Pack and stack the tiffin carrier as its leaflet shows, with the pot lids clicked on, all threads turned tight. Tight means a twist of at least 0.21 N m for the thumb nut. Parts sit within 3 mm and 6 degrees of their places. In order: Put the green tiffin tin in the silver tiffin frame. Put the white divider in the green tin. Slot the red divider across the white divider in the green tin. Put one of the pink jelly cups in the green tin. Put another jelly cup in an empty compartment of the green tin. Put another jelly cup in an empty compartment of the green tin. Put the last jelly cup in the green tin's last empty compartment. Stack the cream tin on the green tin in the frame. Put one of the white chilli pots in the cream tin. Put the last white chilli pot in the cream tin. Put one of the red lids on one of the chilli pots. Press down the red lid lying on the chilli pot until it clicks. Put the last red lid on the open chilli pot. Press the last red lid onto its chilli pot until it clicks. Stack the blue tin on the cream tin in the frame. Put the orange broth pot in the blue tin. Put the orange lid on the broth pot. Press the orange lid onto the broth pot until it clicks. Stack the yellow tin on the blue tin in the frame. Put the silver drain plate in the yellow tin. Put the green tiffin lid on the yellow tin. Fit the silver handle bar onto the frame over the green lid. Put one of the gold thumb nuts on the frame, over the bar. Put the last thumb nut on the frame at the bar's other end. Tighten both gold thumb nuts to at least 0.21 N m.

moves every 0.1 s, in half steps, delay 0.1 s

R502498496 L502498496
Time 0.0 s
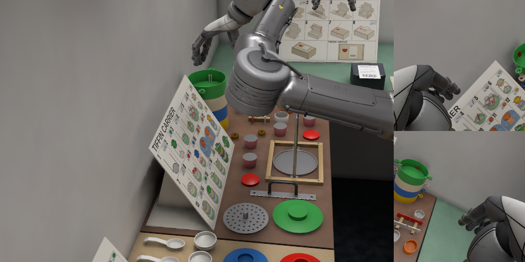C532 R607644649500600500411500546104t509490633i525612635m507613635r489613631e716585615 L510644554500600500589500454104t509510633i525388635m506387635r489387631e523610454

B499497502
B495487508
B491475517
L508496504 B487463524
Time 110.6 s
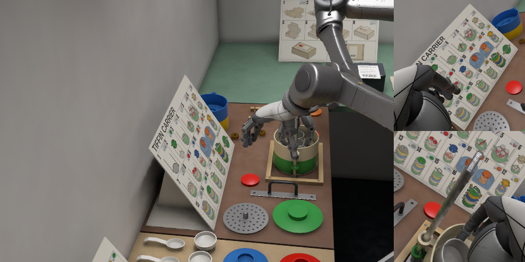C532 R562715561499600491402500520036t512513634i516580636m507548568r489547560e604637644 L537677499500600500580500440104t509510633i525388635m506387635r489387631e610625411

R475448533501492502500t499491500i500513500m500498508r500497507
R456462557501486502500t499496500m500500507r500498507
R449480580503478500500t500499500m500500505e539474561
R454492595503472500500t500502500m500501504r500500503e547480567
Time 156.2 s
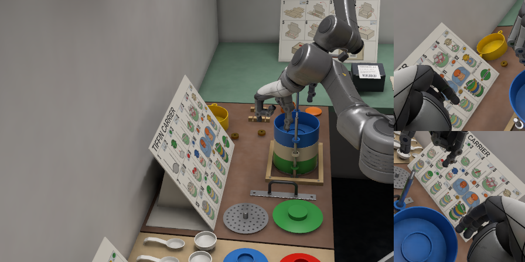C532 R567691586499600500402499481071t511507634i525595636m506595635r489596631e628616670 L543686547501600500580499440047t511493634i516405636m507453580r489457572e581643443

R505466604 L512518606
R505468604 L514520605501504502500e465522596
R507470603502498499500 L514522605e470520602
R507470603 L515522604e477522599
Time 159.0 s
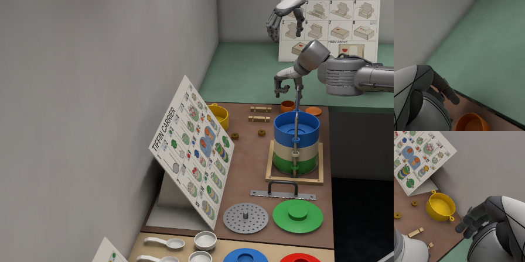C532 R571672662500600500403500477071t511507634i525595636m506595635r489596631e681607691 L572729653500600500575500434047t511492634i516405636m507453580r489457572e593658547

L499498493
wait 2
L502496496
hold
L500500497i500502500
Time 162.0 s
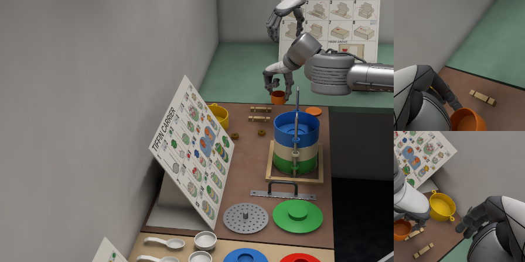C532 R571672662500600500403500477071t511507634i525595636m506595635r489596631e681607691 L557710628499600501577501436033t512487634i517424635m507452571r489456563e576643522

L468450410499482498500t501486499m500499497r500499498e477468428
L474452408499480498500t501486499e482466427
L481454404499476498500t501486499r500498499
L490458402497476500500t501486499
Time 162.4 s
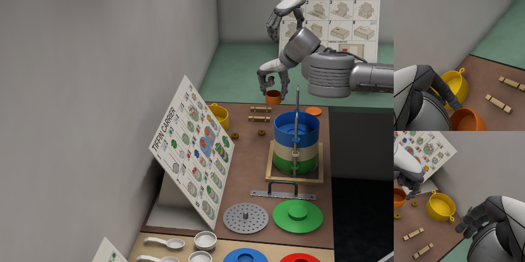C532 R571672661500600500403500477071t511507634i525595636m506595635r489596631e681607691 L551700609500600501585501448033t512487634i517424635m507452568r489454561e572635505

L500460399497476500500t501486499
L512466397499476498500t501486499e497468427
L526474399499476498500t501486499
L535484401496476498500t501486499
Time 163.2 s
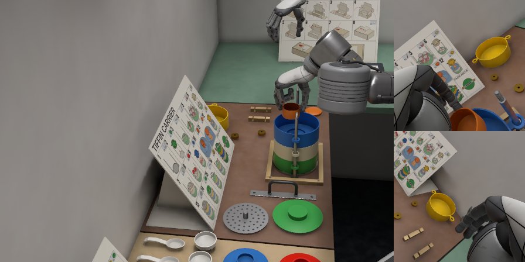C532 R571671661500600500403500477071t511507634i525595636m506595635r489596631e681607691 L561695571499600502597501478033t512487634i517424635m507451568r489453560e571630476

L516542479496494498500t501486499e497522500
L508532494t501486499e498516507
L503518497t501486499
Lt501486499
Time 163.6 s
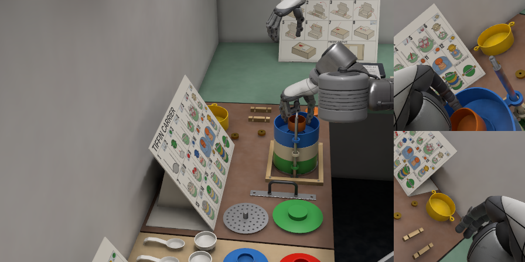C532 R571672662500600500403500477071t511507634i525595636m506595635r489596631e681607691 L563702569500600500598500480033t512487634i517424635m507451568r489453560e571634477

Lt501486499
Lt501486499
L502502499t500486499
L500510500t500486499
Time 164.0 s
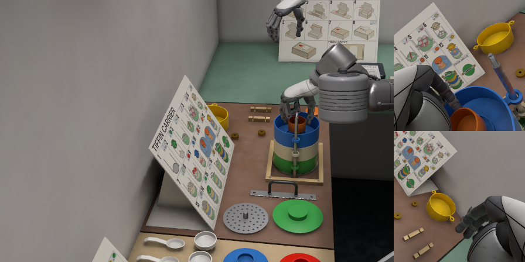C532 R571671661500600500403500477071t511507634i525595636m506595635r489596631e681607691 L563702568500600500598500480033t512487634i517424635m507451568r489453560e571634477

L500516500t500486499
L500516500t501486499
L500516497t501486499
L500514497t501486499
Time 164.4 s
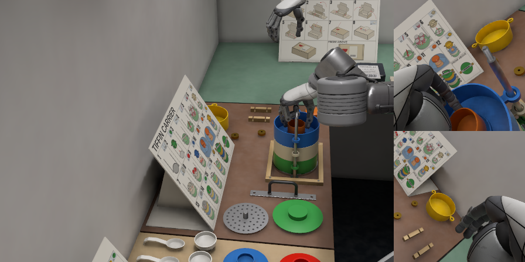C532 R571672662500600500403500477071t511507634i525595636m506595635r489596631e681607691 L563706569500600500598500480033t512487634i517424635m507451568r489453560e571637477

L502512499t500486499
Lt500486499
L503502497t501486499
Lt501485498
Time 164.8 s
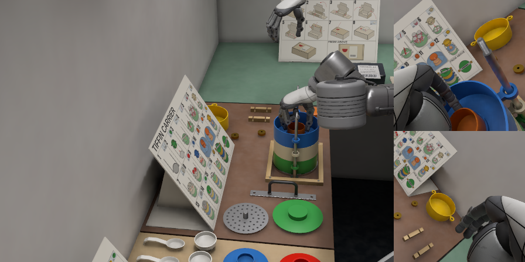C532 R571672662500600500403500477071t511507634i525595636m506595635r489596631e681607691 L563708569500600500598500480033t512488634i517425635m507451568r489453560e571638477

Lt501485498
Lt501491499i501508498
Lt500499500i500501500
L502500499t500501500i500499500
Lt500501500
L500492497t500501500
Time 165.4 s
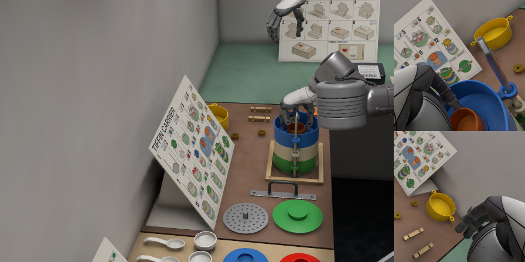C532 R571672662500600500403500477071t511507634i525595636m506595635r489596631e681607691 L563708569500600500598500480036t512489634i516423636m507451568r489453560e571639477

L500474497t500501500i500499500
L503458497t499504500i500496500e502470499
L510450500t499506500i500489500m500501505r500502504e502460499
L524450504t499508500i500485500m500502508r500503507
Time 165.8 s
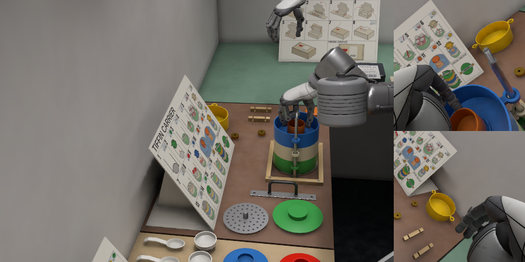C532 R571671662500600500403500477071t511507634i525595636m506595635r489596631e681607691 L563702569500600500598500480039t512491634i516420636m507452568r489453561e571633477

L552460517500502500500t499508500i500485500m500501509r500503507
L576472533500506500500t499504500m500500507r500501506
L589490546500510500500t500501500r500500504
L588506557500512500500t500498500m500500503r500500503e498506582
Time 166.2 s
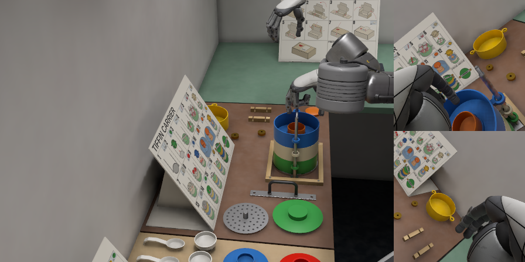C532 R571671661500600500403500477071t511507634i525595636m506595635r489596631e681607691 L575695574500600501597500477055t510500634i516404636m507453578r489457569e571630486

L579520567500516500500t501497500e501514590
L567528575500518500500e506524593
L556536581500518500500t501497500e510530590
L543540584500520500500e516532585
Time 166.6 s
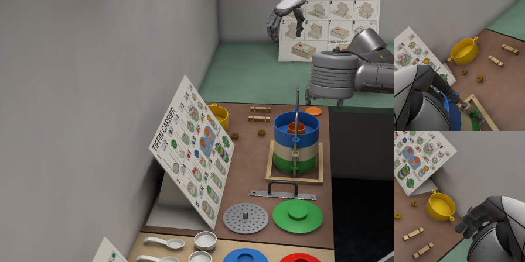C532 R571671662500600500403500477071t511507634i525595636m506595635r489596631e680606691 L591700589499600500594500466052t511496634i516403636m507453580r489457571e572634507

Re496504498 L531542588503522500500e517536574
L521542592503522500500e520538569
Re494502499 L512544594503520500500e522536568
L505544594503520500500e525534565
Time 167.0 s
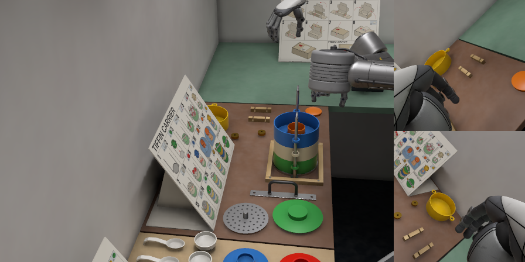C532 R571672662500600500403500477071t511507634i525595636m506595635r489596631e681607691 L597708606499600500589500454051t511495634i516403636m507453580r489457571e575639519

L499542597504520502500e528536562
L495544595504518502500e531538560
L490544591504518502500e532534554
L486544587506516501500e534538555
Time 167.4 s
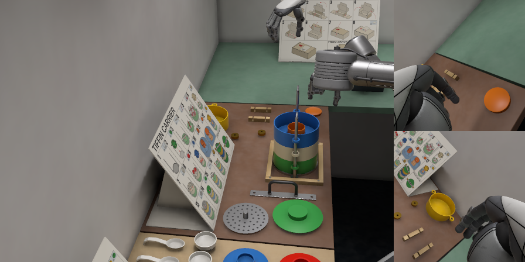C532 R571671662500600500403500477071t511507634i525595636m506595635r489596631e680606691 L597718628499600499581500442051t511495634i516403636m507453580r489457571e582646533

L484544575504512499500e533540543
L488542554504510502500e529538536
L492538528504506502500e518532519
L495528507
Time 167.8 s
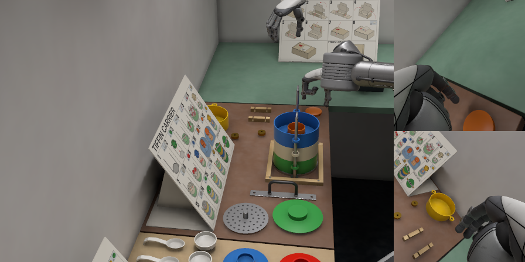C532 R571672662500600500403500477071t511507634i525595636m506595635r489596631e680607691 L595728644499600500575501434051t511495634i516403636m507453580r489457571e589653544

L497514497
hold
hold
hold
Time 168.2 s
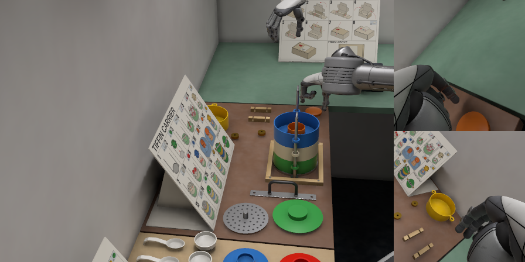C532 R571671661500600500403500477071t511507634i525595636m506595635r489596631e680607691 L594732645499600501574502433051t511495634i516403636m507453580r489457571e590656544

L502510499t501497500i500502500
L502522499t501495500i500504500
L502526499
L502522499t501495500i500504500
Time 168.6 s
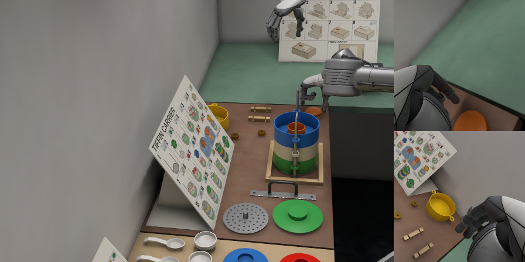C532 R571672662500600500403500477071t511507634i525595636m506595635r489596631e680607691 L594736645499600501574502433046t512492634i516406636m507453580r489457571e591659545

L503514497t501496500i500504500
L503510497t501496500i500504500
Lt501496500i500504500
Li500505500
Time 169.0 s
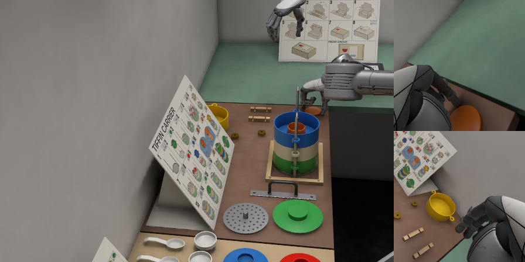C532 R571671661500600500403500477071t511507634i525595636m506595635r489596631e680607691 L595739646499600501574502433040t512488634i516411636m507453580r489457571e591661545

Li500505500
Li500505500
Lt500499500i500501499
Lt500498500i500502499m500500498r500500499
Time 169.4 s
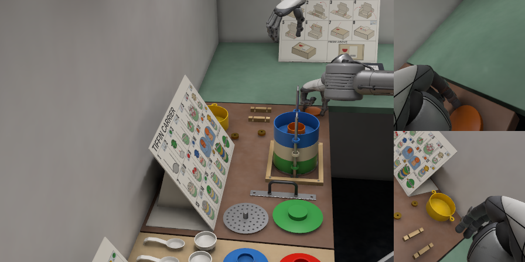C532 R571672662500600500403500477071t511507634i525595636m506595635r489596631e680607691 L595739646499600501574501433038t512488634i516415636m507453580r489457571e591661545

Lt500497500i500502500m500500497r500500498
Lr500500497
Lm500500498
Lt500497500
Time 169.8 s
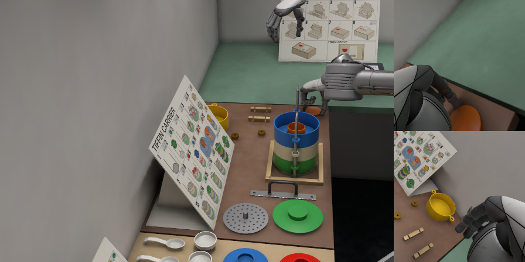C532 R571672661500600500403500477071t511507634i525595636m506595635r489596631e680607691 L595739646499600501574501433038t512488634i516415636m507453577r489457568e591661545

L500498497m500500499r500499499
L502486496t500498500
L502468493i500501500
L509450477r500500501e484464490
L514440457498502501500m500500501
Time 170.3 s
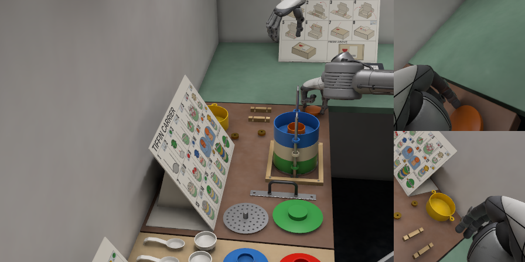C532 R571672662500600500403500477071t511507634i525595636m506595635r489596631e680607691 L595736645499600502574502433038t512488634i516415636m507453576r489456567e590659544

L520438437
L525440420500504500500
L524444410e461456436
L522448404499506498500e464456434
